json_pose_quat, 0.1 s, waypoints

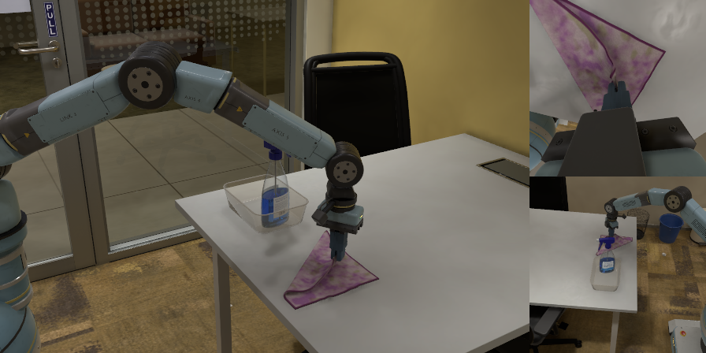R 861 -476 799, 0 0 -100, 55 -83 0, 3. Camera 159 -1396 1498, 44 80 -40, 87 -49 0
{"arm": {"position": [0.861, -0.476, 0.799], "rotation": [0.001, -0.957, -0.289, 0.002], "gripper": 0.003}}

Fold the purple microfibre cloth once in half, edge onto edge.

{"arm": {"position": [0.859, -0.521, 0.789], "rotation": [0.001, -0.982, -0.188, -0.001], "gripper": 0.004}}
